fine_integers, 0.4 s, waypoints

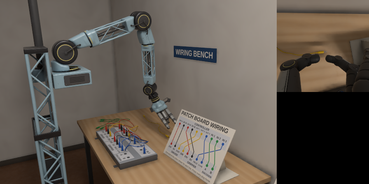R 702 -27 110, 33 -19 -92, -17 -98 14, 15, tips 0 -21 158, 30 124 157, 0 18 160, -30 122 159. Base. Camera -149 -1488 765, 39 89 -24, 91 -41 -5
70168,-2704,10954,29150,-2077,5229,1524,0,-2072,15799,3034,12425,15718,0,1782,16024,-3034,12227,15920,0,0,0

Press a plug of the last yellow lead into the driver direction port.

70314,-2439,10585,25709,-9349,6456,1559,0,-2059,15807,3034,12382,15797,0,1738,15983,-3034,12487,15672,12,5,-1
